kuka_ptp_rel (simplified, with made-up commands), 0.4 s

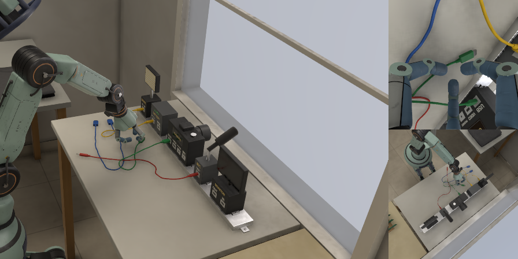R joints -25 5 111 -22 27 38, 493 194 34, 42 10 -90, 90 3 43, 24, tips 0 -18 133, 18 11 133, -18 10 133. Torso joints 64. Base. Camera 25 -1316 1071, 37 77 -53, 92 -38 10

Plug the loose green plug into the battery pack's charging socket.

PTP_REL {A1 2.53, A2 -0.40, A3 -3.44, A4 12.05, A5 5.84, A6 -28.06}
GRIP(21.6)
SET_index({index_x -1.1, index_y -0.1, index_z 0.7})
SET_middle({middle_x 1.2, middle_y -0.4, middle_z 0.1})
